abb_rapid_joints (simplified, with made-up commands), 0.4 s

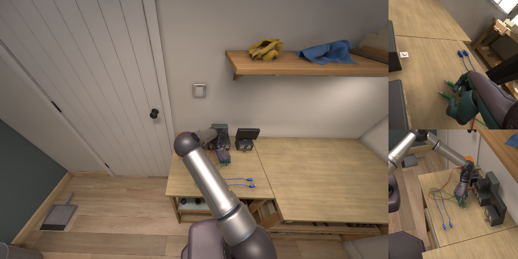R joints -35 73 -48 78 24 68 133, 551 -35 24, 15 -6 -99, -76 -64 -8, 6, tips 18 32 107, 18 62 108, 7 44 74, -10 40 66, -21 39 59. Torso joints 691. Base. Camera 26 157 801, 73 2 -69, 3 -100 0
MoveAbsJ [-34.7,72.5,-48.4,77.7,23.8,68.0,133.3], v10, fine, tool0;
g_MoveTo 5.8;
Set_thumb [17.5,31.8,106.6];
Set_index [17.8,61.7,108.2];
Set_middle [6.6,43.7,74.4];
Set_ring [-10.1,40.1,66.0];
Set_little [-21.1,38.8,59.3];
Set_torso [690.6];
Set_base [0.0,0.0,0.0];

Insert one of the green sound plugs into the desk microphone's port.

MoveAbsJ [-34.6,73.0,-48.2,77.5,24.0,67.8,133.6], v10, fine, tool0;
g_MoveTo 5.5;
Set_thumb [17.6,31.4,106.5];
Set_index [17.8,62.0,107.4];
Set_middle [5.7,43.8,74.7];
Set_ring [-10.1,40.0,66.0];
Set_little [-20.8,38.8,59.3];
Set_base [-0.1,0.0,0.0];
